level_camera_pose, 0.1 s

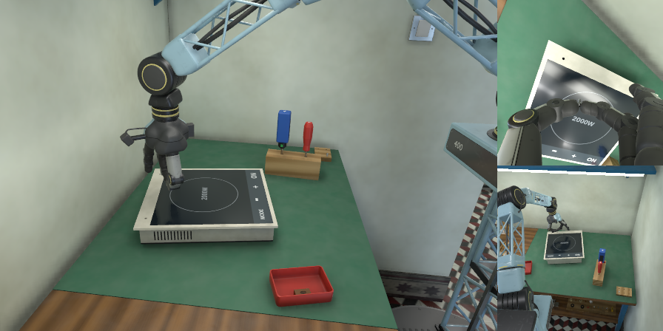R -183 419 766, -3 100 8, -46 -9 88, 1, tips 0 -14 159, 30 95 176, 0 10 160, -30 95 176. Base. Camera 557, 2 43 90, 100 -4 0
R454605442497600508454491588001t500500500i500500500m500500500r500500500 B500500500

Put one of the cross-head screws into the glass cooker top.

R447608431497600509456491589000t500505497m500494496
